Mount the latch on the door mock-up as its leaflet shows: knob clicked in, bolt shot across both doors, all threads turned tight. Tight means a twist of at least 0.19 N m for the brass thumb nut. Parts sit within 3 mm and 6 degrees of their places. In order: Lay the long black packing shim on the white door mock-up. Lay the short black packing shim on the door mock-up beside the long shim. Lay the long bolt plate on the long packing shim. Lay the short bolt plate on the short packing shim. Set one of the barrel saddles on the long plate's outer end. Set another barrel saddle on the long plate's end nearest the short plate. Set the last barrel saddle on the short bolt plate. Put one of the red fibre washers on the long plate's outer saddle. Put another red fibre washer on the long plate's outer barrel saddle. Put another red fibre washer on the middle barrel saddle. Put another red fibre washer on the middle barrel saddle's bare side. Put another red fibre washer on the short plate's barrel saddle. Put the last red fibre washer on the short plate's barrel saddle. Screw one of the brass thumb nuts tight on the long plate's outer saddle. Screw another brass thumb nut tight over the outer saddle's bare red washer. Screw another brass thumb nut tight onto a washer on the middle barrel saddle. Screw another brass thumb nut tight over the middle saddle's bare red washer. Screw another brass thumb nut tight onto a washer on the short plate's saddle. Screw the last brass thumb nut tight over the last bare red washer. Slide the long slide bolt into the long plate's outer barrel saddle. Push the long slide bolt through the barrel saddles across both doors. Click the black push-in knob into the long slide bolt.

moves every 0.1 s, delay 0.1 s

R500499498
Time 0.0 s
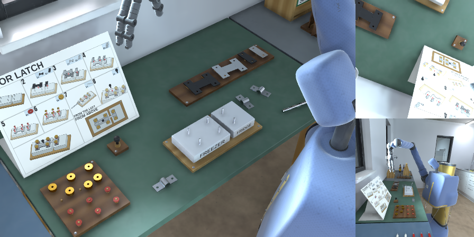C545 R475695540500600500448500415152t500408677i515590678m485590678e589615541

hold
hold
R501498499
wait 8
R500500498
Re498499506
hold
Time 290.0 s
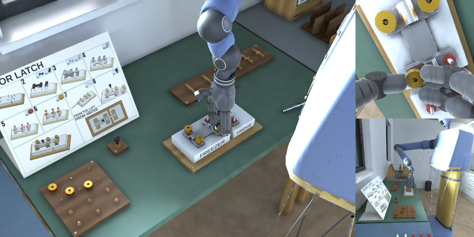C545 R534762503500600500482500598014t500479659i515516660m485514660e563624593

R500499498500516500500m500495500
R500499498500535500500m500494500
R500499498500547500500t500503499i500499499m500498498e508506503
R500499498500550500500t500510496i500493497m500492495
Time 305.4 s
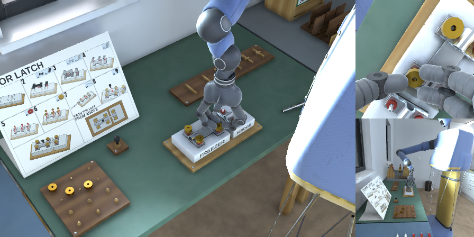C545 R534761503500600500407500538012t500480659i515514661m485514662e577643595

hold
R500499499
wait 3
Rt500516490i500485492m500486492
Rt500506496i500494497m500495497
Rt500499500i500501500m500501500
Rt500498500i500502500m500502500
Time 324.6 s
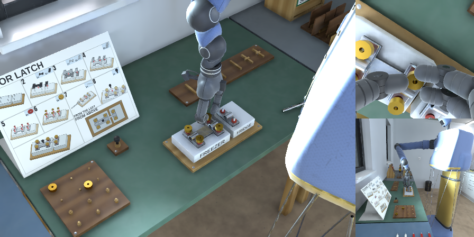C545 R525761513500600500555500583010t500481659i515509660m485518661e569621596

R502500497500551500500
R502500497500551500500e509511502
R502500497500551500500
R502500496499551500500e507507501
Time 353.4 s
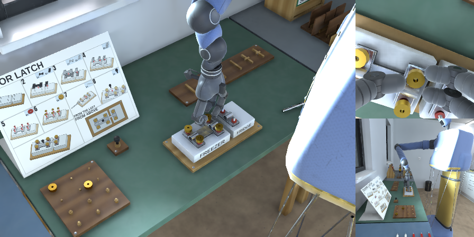C545 R525762513500600500539500592021t500477659i515521660m485521661e568621596

R500499498500450501500t500501499i500499500m500499499e496490499
R501499498500450500500t500504498i500497499m500497499
R500498499500452500500t500501501i500498501m500499501
R501499499500468500500t500503501i500496501m500496501
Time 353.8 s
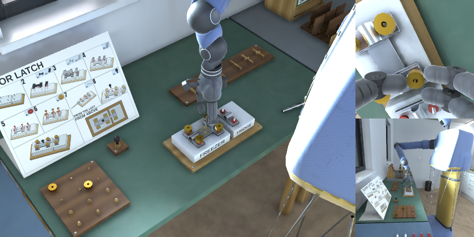C545 R525762513500600500469500595016t500480657i515519659m485518659e565617595

Rt500503502i500496501m500496501
R501499499500498500500t500503501i500495500m500495500
Rt500503501i500495500m500499500
Rt500503500i500495499m500500499
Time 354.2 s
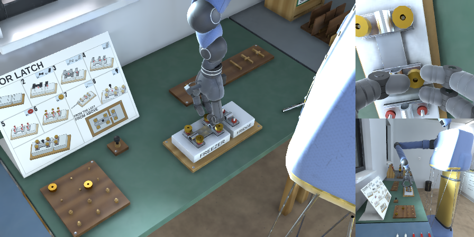C545 R525761513500600500458500591010t500483658i515515660m485516661e565617595

R500500498501503500500t500503500i500494499
R500500498500519500500t500503500i500494499
R501500498500537500500t500498501e507507502
R501500499500548500500t500499500i500497499
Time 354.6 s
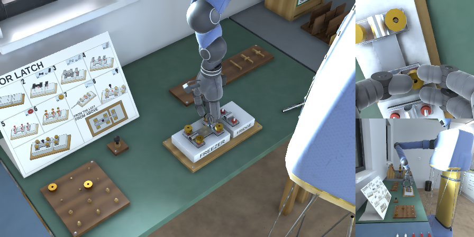C545 R525761513500600500483500598006t500486658i515511661m485518660e566618595

R502500498500551500500t500505497i500495496m500494497
R502499498500551500500t500512493i500491494m500488494e510510503
R502499498500551500500t500517489i500487491m500484491
R502498497500551500500t500512493e508508502
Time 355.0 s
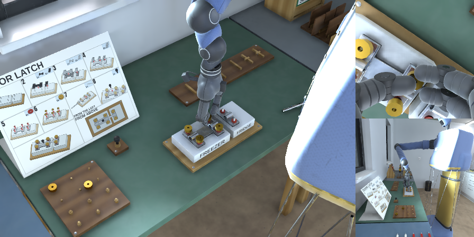C545 R525762514500600500553500585000t500495653i515507659m485516659e569622596

R501498495500551500500t500509495i500487492m500483492
R500497494500540500500t500508496i500487493
R499497494500520500500t500508496i500487493m500484493
Rt500509495i500487493m500484492
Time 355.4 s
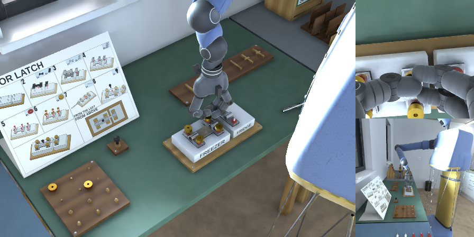C545 R526762514500600500589500546000t500497653i515505659m485513659e571625596

Rt500509494i500486492m500483492
R500499498t500507496i500488493m500485493
Rt500503498i500491495m500487495
Rt500500499i500495497m500491496
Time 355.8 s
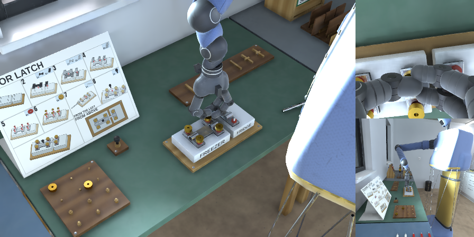C545 R526762514500600500589500546000t500497654i515504659m485512660e572625597

Rt500497502i500498499m500494498
Rt500494503i500501500m500497499
R500499499500500500500t500494503i500502501m500498500
hold
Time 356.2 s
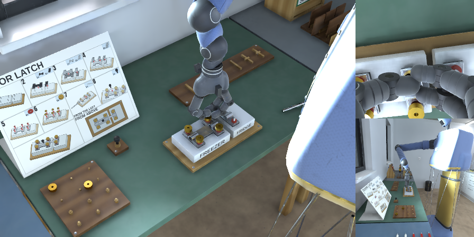C545 R526762514501600500589500546000t500493656i515504659m485512660e572625597

Ri500502500
hold
R500499499m500497499
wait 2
Rt500499501
hold
Rm500498499
Rt500494502i500507501m500502500
Rt500488503i500514502m500507500
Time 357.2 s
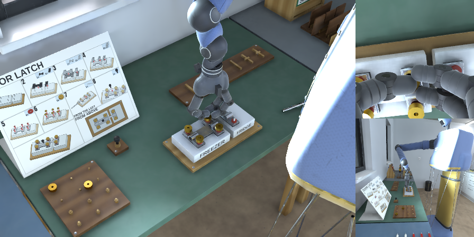C545 R526762514501600500589500546000t500491656i515505659m485512660e573625597

Rt500486502i500515501m500509500
Rt500487502i500512501
Ri500506500
Rt500493502i500502500
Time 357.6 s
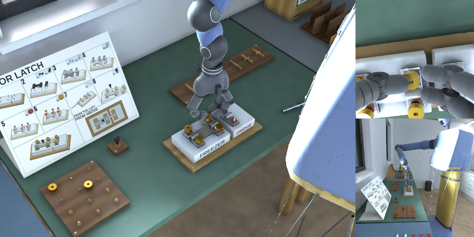C545 R526762514500600500589500546019t500479657i515520660m485520660e573624597

hold
Rt500496503
hold
hold
R500500498t500500501i500499499m500499499
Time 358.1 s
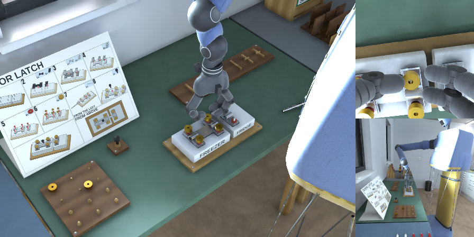C545 R526761514500600500589500546022t500476658i515521660m485521660e573624597

R500500497t500504499i500496498m500496498
R499500496501499500500t500510496i500492496m500492496
R499499496t500515492i500487494m500487494
R499499497t500516492i500486494m500487494
Rt500512495i500489496m500489496
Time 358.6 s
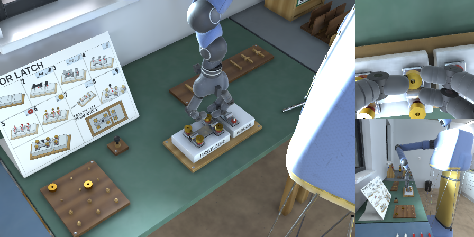C545 R526762514500600500588500547002t500487653i515512656m485512656e571625596

Rt500496507i500501505m500501505
R500498498500502500500t500495508i500502506m500502506
R500498498500516500500t500497507i500501505m500501505
R500499499500532500500t500502503i500498502m500498502
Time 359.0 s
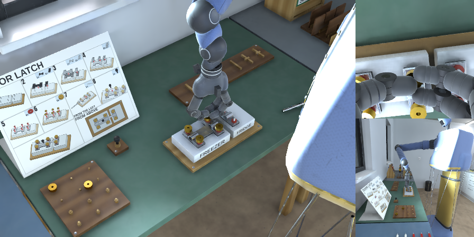C545 R526762513500600500590500544000t500489657i515509659m485509659e571625596

R501500499500540500500t500502499i500498499m500498499e508506502
R501500499500538500500t500509495i500492496m500492496
R501500499500525500500t500515490i500487492m500487492
Rt500516489i500487492m500487492
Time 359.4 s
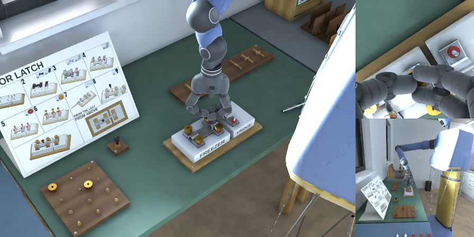C545 R526762513500600500600500493000t500493656i515505658m485505658e573628597

Rt500514491i500488493m500488493
Rt500510494i500491495m500491495
Rt500509495i500492496m500492496
hold
Rt500507496i500493497m500493497
Rt500504498i500497499m500497499
Rt500501499i500499499m500499499
Rt500499500i500501500m500501500
Rt500498501i500502501m500502501
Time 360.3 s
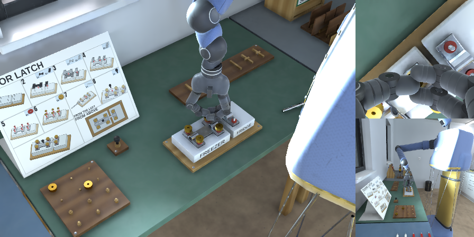C545 R526762513500600500599500489000t500493657i515505659m485506659e573628597

Rt500497501i500502501m500502501
Rt500496501i500504501m500504501
Rt500491501i500510501m500509501
Rt500486502i500515501m500515501
Rt500486503i500514501m500514501
Rt500488502i500512501m500512501
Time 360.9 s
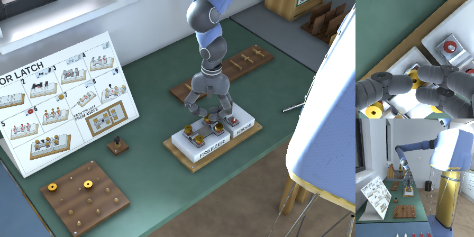C545 R526761513500600500599500489013t500482658i515518660m485517659e574627597

Ri500505501
Rt500493501i500501500m500502500
Rt500499500m500499500
Rt500503500i500498500m500498500
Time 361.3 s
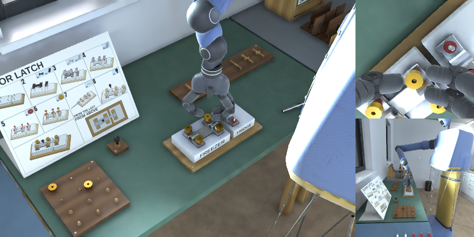C545 R526762513500600500599500489026t500474659i515522660m485523660e573628597

Rm500498500
Ri500499500
hold
Ri500499500m500499500
Rt500501499i500498499
Rt500504497i500496498m500496498
R500499498500499500500t500505500i500495500m500495500
